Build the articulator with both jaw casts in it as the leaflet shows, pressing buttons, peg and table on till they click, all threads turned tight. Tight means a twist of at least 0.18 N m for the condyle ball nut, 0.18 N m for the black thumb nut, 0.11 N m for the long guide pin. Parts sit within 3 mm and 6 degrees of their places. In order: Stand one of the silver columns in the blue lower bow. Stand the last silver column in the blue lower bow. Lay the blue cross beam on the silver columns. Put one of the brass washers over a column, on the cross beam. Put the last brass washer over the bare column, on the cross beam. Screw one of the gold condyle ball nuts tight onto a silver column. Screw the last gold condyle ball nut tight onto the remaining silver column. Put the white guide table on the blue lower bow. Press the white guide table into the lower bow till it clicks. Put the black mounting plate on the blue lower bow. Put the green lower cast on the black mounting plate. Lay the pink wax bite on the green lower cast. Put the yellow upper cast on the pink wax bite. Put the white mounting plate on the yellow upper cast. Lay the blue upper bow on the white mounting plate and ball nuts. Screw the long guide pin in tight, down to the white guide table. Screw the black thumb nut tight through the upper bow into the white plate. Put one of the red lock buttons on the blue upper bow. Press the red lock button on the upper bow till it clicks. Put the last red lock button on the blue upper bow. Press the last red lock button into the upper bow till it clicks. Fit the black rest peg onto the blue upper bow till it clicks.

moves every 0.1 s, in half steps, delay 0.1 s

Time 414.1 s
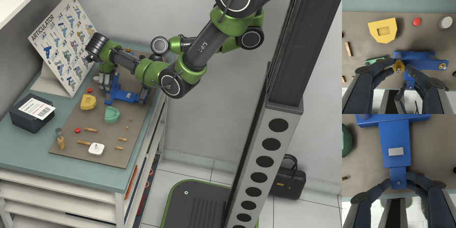C544 R493771556480598504521500598028t500477645i512522645m488522645e591693569 L458752551500600498516502599021t500520645i512481647m488483647e524687483

L500496502505370503500t500501501i500502500m500501500
L500496502505408503500t500497499i500505499m500504499
L500498502503446504500t500493498i500507498m500507498
Lt500489496i500509497m500509497
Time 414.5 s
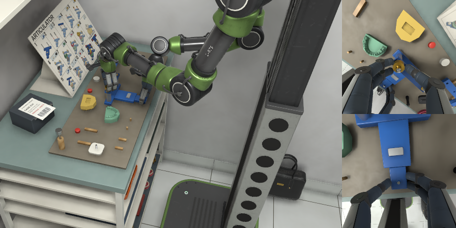C544 R493771556480598504521500598028t500477645i512522645m488522645e591693569 L458752550501600499446501584021t500520645i512481647m488482647e532690480

hold
L502498500500496500500
Lm500508498
hold
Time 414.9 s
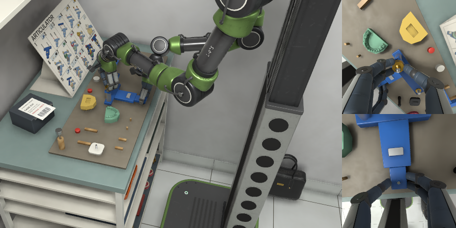C544 R493771556480598504521500598028t500477645i512522645m488522645e591693569 L458752551500600499438500578016t500517644i512484646m488484646e533690480

hold
L504498499500542500500
L504498499500584500500
L504498499500622500500
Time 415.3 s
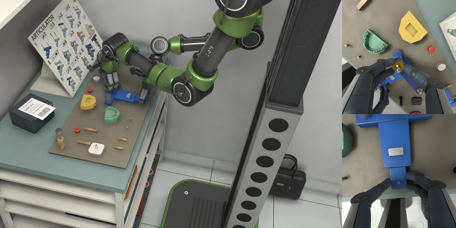C544 R493771556480598504521500598028t500477645i512522645m488522645e591693569 L458752551500600499445501584016t500518644i512484646m488485646e533690480

L504498499502640500500
L504498499502650500500
L504498499504656499500
L504498499504658499500
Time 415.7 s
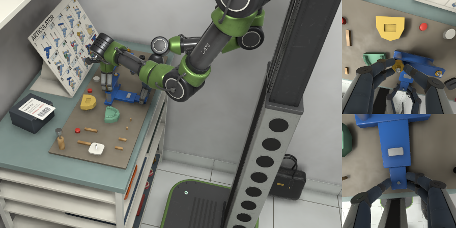C544 R493771556480598504521500598028t500477645i512522645m488522645e591693569 L459752550500600498516502599016t500518644i512484646m488485646e526688482

L504498499504658497500
L504498497502658498500
L504496497502656498500t500493498m500506498
L504496497502626498500t500497499i500503499m500503499
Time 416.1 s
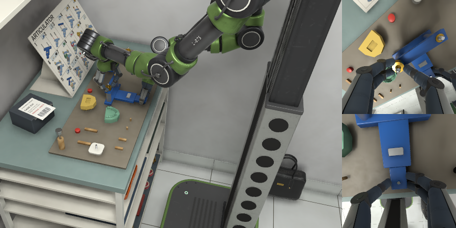C544 R493771556480598504521500598028t500477645i512522645m488522645e591693569 L459752550498600500586502552016t500517644i512484646m488485646e514681490

L504496497500582498500t500501500i500499500m500499500
L504498499500508498500t500502500i500498500m500498500
L504498499500438498500
L502498500500384500500
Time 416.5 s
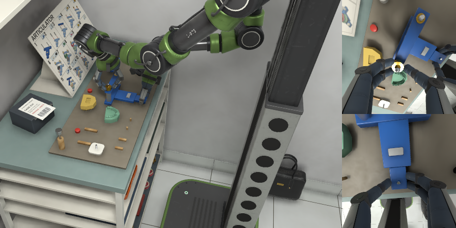C544 R493771556480598504521500598028t500477645i512522645m488522645e591693569 L459752550499600500599500516020t500519644i512482646m488482646e508675496

L502498500500358500500t500499500
L502498500502348500500
L500498500502344500500
L500498500504342499500
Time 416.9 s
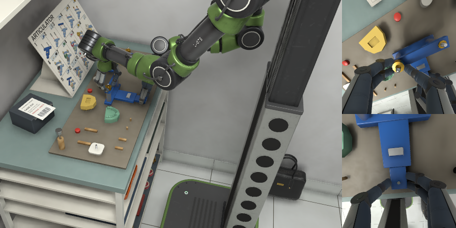C544 R493771556480598504521500598028t500477645i512522645m488522645e591693569 L459752550499600499562501579020t500519645i512481646m488482646e516682488

L500496500504342499500
L500496500504348501500t500498499
L500496500502354502500
L498498502502378502500t500501500
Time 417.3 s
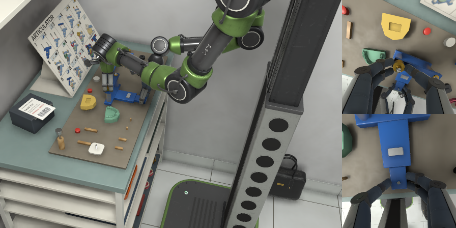C544 R493771556480598504521500598028t500477645i512522645m488522645e591693569 L458752550501600499481502598021t500520645i512481646m488482646e528688481

L500498502505416503500t500497499i500503499m500503499
L500498502503472504500t500493498i500506498m500506498
L504498501502536502500t500491498i500508498m500508498
L504498499500588500500t500492498
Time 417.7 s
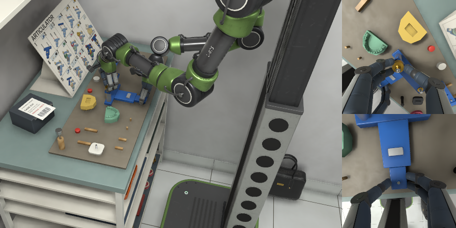C544 R493771556480598504520500598028t500477645i512522645m488522645e591693569 L458752550500600500443500582017t500518644i512483646m488484646e533690479

L504498499500624500500
L504498499502644500500t500492497i500507498m500506498
L502498502502654500500t500491497
L502498502504658499500
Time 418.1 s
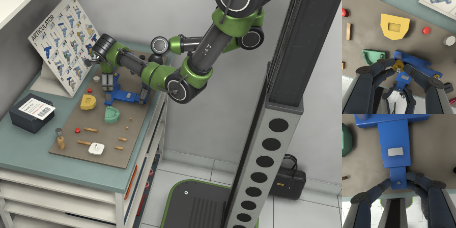C544 R493771556480598504520500598028t500477645i512522645m488522645e591693569 L458752550500600499504501600015t500517644i512484646m488485646e528688481

L502496502504658497500
L502496500502658498500
L502496500502658498500
L504496499500648498500t500494499i500505499m500504499
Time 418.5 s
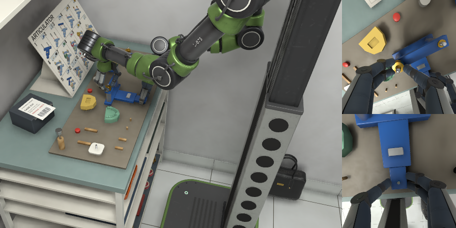C544 R493771556480598504520500598028t500477645i512522645m488522645e591693569 L459752550499600500579501562015t500517644i512484646m488485646e516682488

L504496499500608498500t500498500i500501500m500501500
L504496499500556498500t500501500i500499500m500499500
L502498500500478498500t500502500i500499500m500499500
L502498500500414500500
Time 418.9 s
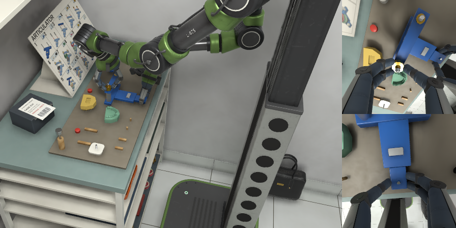C544 R493771556480598504521500598028t500477645i512522645m488522645e591693569 L459752550500600500599500512018t500518645i512482647m488483646e508674497

L502498500500370500500
L502498500500352500500t500500499
L502498500500346500500
L502498500502344500500t500499499m500501499
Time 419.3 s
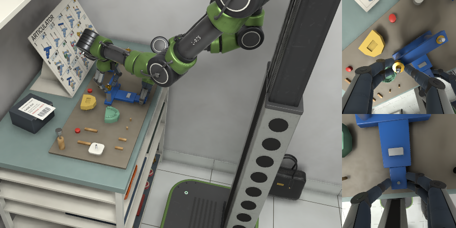C544 R493771556480598504521500598028t500477645i512522645m488522645e591693569 L458752551499600499571501570020t500520644i512482646m488482647e514681490

L502498500502344500500
L502498500502344502500
L500496500504350501500
L500496500505358503500t500503501i500502500m500501501
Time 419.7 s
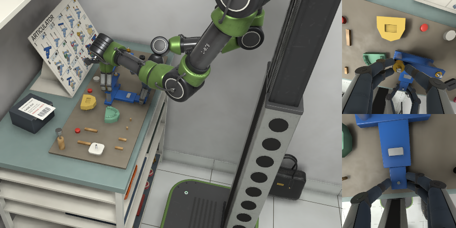C544 R493771556480598504521500598028t500477645i512522645m488522645e591693569 L458752550501600498494502600020t500520644i512482646m488483646e526688482

L500496502505392503500t500500501m500501500
L500498502505434503500t500495499i500505498m500503499
L502498502502498502500t500491498i500506498m500506498
L502498502500558500500i500506498
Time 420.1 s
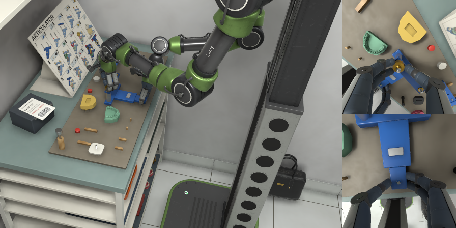C544 R493771556480598504521500598028t500477645i512522645m488522645e591693569 L458752550500600500442500581018t500519644i512484646m488483646e533690479

L504498499500606500500t500495499
L504498501500636500500i500504499
L504498501502650500500m500505499
L504498501502656500500
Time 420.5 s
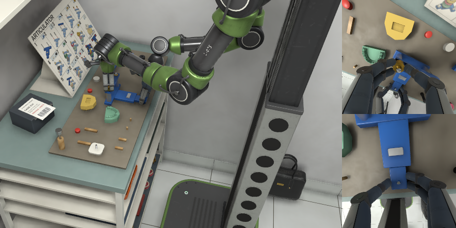C544 R493771556480598504521500598028t500477645i512522645m488522645e591693569 L458752550500600498492502600017t500519645i512485646m488484646e529689480

L504498501504658497500
L502498502504658497500
L502498500502658498500
L504498499502656498500t500494498i500505499m500506498
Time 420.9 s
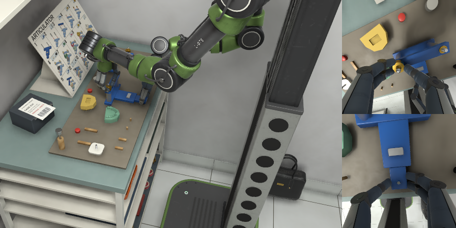C544 R493771556480598504521500598028t500477645i512522645m488522645e591693569 L458752550499600499570501571017t500519645i512485646m488484646e517683487

L504496499502632498500t500497499i500503499m500503499
L506496499499592496500t500499500i500499500m500500501
L504498499500524498500t500502500i500498500m500498500
L504498499500450500500
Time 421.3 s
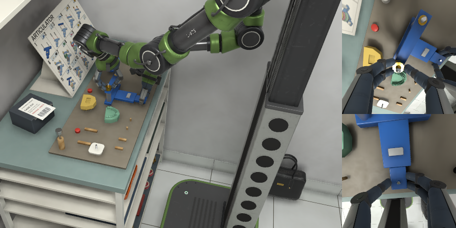C544 R493771556480598504521500598028t500477645i512522645m488522645e591693569 L459752550500600500599500512019t500519645i512483646m488483647e508675496

L502500500500394500500
L502498498500362500500t500499500
L502498500500348500500t500499500
L502496500502344500500
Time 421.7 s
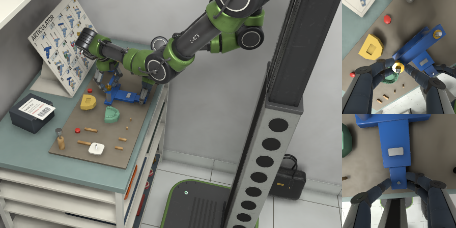C544 R493771556480598504521500598028t500477645i512522645m488522645e591693569 L458752551500600499580501560021t500520645i512483646m488482646e512679492

L502496500502342500500
L500496500502342502500
L500498500502346502500
L500498500503352504500
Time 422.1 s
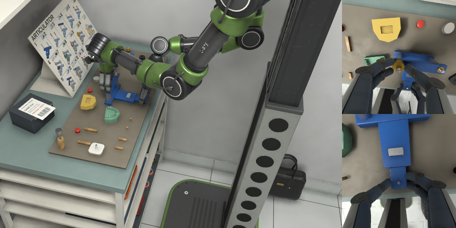C544 R493771556480598504521500598028t500477645i512522645m488522645e591693569 L458752550501600498506502600021t500520645i512482646m488482646e524687483

L500496502505370503500t500501500
L500496502505408503500t500496499i500503499m500503499
L500496502505446503500t500492497i500506498m500506498
L500498502502474502500t500491497i500507498m500507498
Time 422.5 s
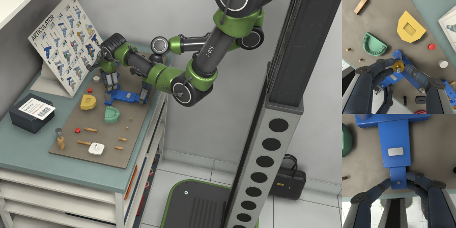C544 R493771556480598504521500598028t500477645i512522645m488522645e591693569 L458752550500600500444501583019t500519645i512483646m488483646e532690479

Lt500495499i500505499m500504499
Li500506498m500504499
hold
hold
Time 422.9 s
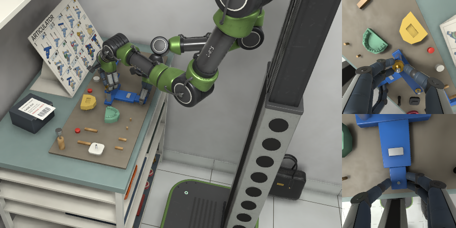C544 R493771556480598504521500598028t500477645i512522645m488522645e591693569 L458752551500600500438500578017t500518645i512483646m488484646e533690479

L504498499500542500500
L504498499500584500500
L504500499500622500500
L504500501500642500500
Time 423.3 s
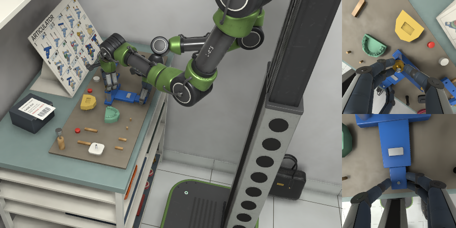C544 R493771556480598504521500598028t500477645i512522645m488522645e591693569 L458752550500600499459501591016t500518645i512484646m488485646e532690479

L504498501502652500500t500494498i500505499
L504498501504656499500t500493497i500506498m500504499
L504498501504656499500t500494498i500505499m500502500
L504498499504658497500
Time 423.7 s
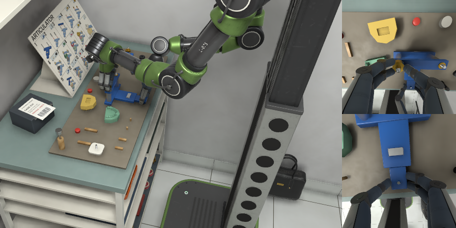C544 R493771556480598504521500598028t500477645i512522645m488522645e591693569 L459752550500600499538501592016t500517644i512484646m488485646e523686484

L504498499502658498500i500506498m500504499
L505496497502656498500t500494498
L506496499502626498500t500497499i500503499m500502499
L506496499500582498500t500501500i500499500m500499500
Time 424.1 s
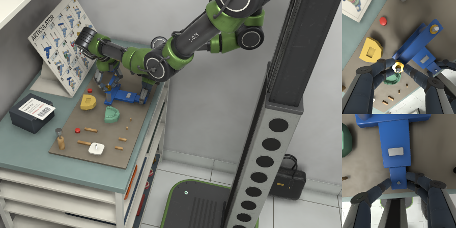C544 R493771556480598504521500598028t500477645i512522645m488522645e591693569 L459753550499600500595501532016t500517644i512484646m488485646e511678493

L504496499500508498500t500502500i500498500m500498500
L502498500500438500500
L500498500500384500500
L502498500500358500500t500499500
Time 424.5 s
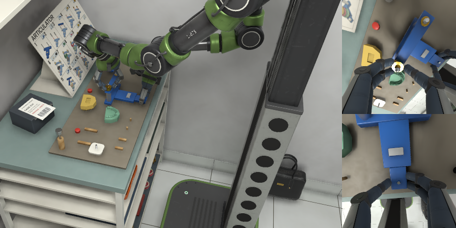C544 R493771556480598504521500598028t500477645i512522645m488522645e591693569 L459752551500600500596500529020t500519644i512481646m488482646e509675495

L502498500500346500500t500499500
L502498500502342500500
L500498500502342500500
L500498500502344502500
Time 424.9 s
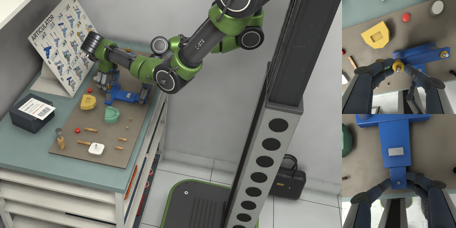C544 R493771556480598504521500598028t500477645i512522645m488522645e591693569 L459753550500600498544501590020t500519644i512481646m488482646e519684486

L500496500502348502500
L500496500503354504500
L500496500505376503500t500501500m500499500
L500496502505414503500t500497499i500503499m500503499
